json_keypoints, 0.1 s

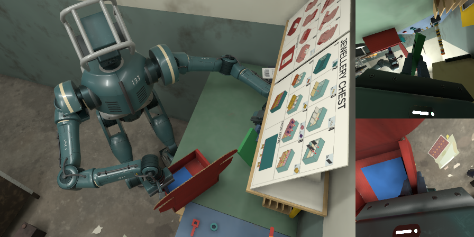R 495 -24 39, 19 3 -98, 13 -99 0, 12. L 503 400 136, 52 -83 -22, 77 33 55, 14. Base. Camera 882 -35 1041, -56 18 -81, 44 89 -11
{"right": {"points": [472.1, -26.8, 156.7, 492.6, -7.8, 38.9, 496.9, -39.6, 38.9]}, "left": {"points": [441.6, 499.0, 162.5, 516.4, 405.3, 145.1, 490.3, 394.0, 126.4]}, "base": [0.0, 0.0, 0.000]}

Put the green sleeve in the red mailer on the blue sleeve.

{"right": {"points": [472.9, -26.6, 156.0, 493.0, -10.7, 38.0, 496.5, -36.9, 38.1]}, "left": {"points": [423.0, 493.9, 160.3, 490.7, 394.5, 146.9, 469.9, 388.4, 124.3]}, "base": [-0.1, 0.0, 0.000]}
